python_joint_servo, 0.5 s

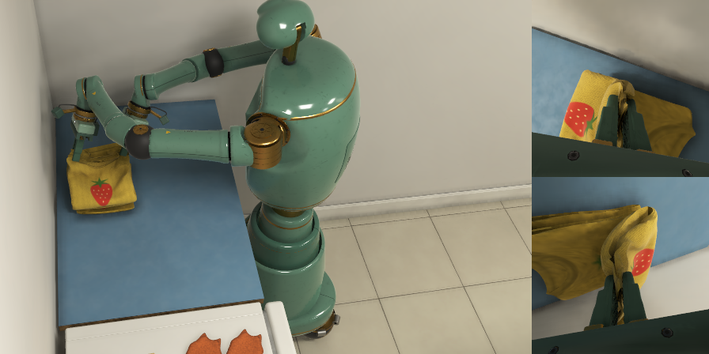R joints 71 -4 -67 77 82 -83 57, 503 179 155, 17 55 -82, -64 70 33, 8. L joints 92 19 -92 61 105 -124 -61, 622 249 154, 8 49 -87, 58 -73 -35, 8. Torso joints 318. Base. Camera -168 1470 1620, 12 -67 -73, -96 -27 10
right.servo_j([1.239, -0.069, -1.176, 1.335, 1.436, -1.448, 0.995])
right.gripper.move(0.008)
left.servo_j([1.607, 0.333, -1.602, 1.057, 1.840, -2.172, -1.065])
left.gripper.move(0.008)
torso.move(0.318)
base.move(0.000, 0.000, 0.000)

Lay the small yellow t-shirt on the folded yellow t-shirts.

right.servo_j([1.204, -0.012, -1.178, 1.333, 1.408, -1.419, 0.942])
right.gripper.move(0.005)
left.servo_j([1.558, 0.220, -1.579, 0.891, 1.733, -2.059, -1.167])
left.gripper.move(0.007)
